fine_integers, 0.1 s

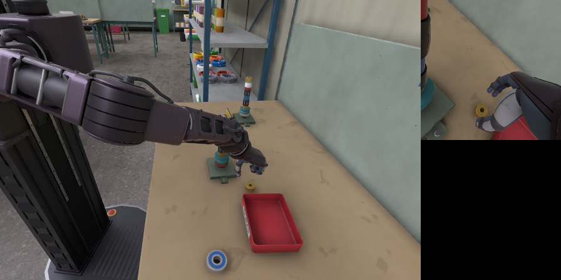R 597 -25 65, -3 9 -100, 92 40 1, 49, tips 12 9 104, 20 70 105, 6 70 105, -9 34 55, -18 33 50. Camera 521 -537 506, -7 83 -55, 99 11 3
59705,-2549,6536,-16823,-25603,-868,4861,1221,900,10444,2020,7001,10515,553,7042,10513,-857,3399,5530,-1775,3307,4969

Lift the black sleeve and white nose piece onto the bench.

57782,-2143,8870,-17607,-23730,-2069,4902,1234,893,10442,2018,7020,10515,549,7060,10516,-865,3425,5492,-1789,3310,4958
